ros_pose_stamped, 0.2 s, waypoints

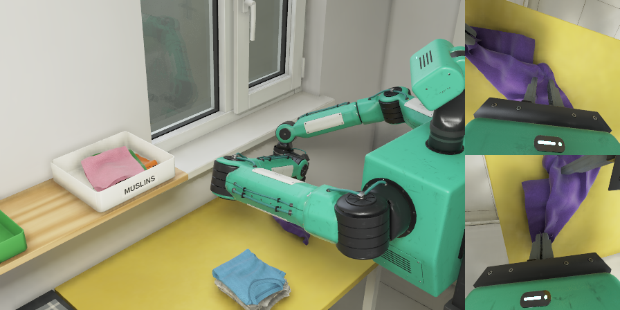R 710 -164 812, -6 30 -95, -24 92 31, 2. L 568 -122 799, 4 -20 -98, -99 -17 -1, 22. Base. Camera -458 1077 1907, 65 -58 -49, -67 -75 0
right_pose: {position: {x: 0.7095, y: -0.1642, z: 0.8123}, orientation: {x: 0.124, y: -0.980, z: -0.156, w: 0.010}}
right_gripper: {position: 0.0019}
left_pose: {position: {x: 0.5680, y: -0.1219, z: 0.7986}, orientation: {x: 0.760, y: -0.642, z: 0.079, w: 0.062}}
left_gripper: {position: 0.0224}
base: {forward: 0.0000, left: 0.0000, turn_left: 0.000}

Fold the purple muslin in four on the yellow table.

right_pose: {position: {x: 0.7095, y: -0.1640, z: 0.8128}, orientation: {x: 0.121, y: -0.980, z: -0.156, w: 0.009}}
right_gripper: {position: 0.0000}
left_pose: {position: {x: 0.5680, y: -0.1215, z: 0.7980}, orientation: {x: 0.763, y: -0.639, z: 0.078, w: 0.061}}
left_gripper: {position: 0.0164}
base: {forward: -0.0001, left: 0.0001, turn_left: 0.000}
